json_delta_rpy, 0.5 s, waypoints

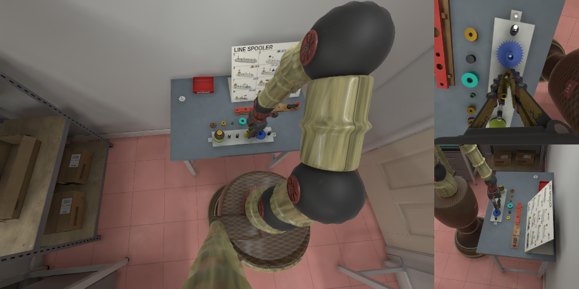R 414 -12 49, 0 0 -100, -97 -25 0, 15. Camera 32 189 896, 36 -2 -93, -4 -100 0

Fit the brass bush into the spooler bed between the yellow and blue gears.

{"arm": {"position": {"x": -0.2, "y": -0.2, "z": -8.4}, "rotation": {"roll": 0.1, "pitch": -0.1, "yaw": 0.0}, "grip": 0.07}}
